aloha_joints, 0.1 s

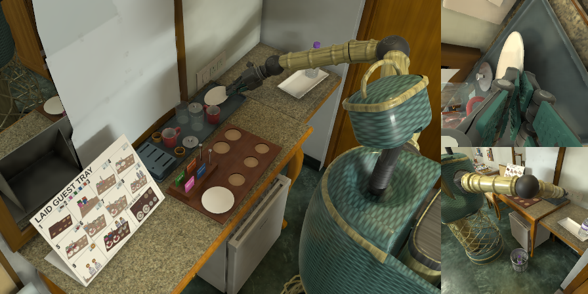R joints 106 64 50 89 -26 -22 23, 873 -435 819, 59 55 -59, -44 -39 -81, 4. Torso joints 568. Base. Camera -113 799 2178, 44 -52 -74, -76 -65 0
[1.845, 1.125, 0.868, 1.556, -0.460, -0.381, 0.406, 0.03, 0.568, 0.000, 0.000, 0.000]

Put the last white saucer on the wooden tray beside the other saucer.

[1.743, 1.182, 1.018, 1.572, -0.371, -0.374, 0.273, 0.00, 0.568, 0.000, 0.000, 0.000]
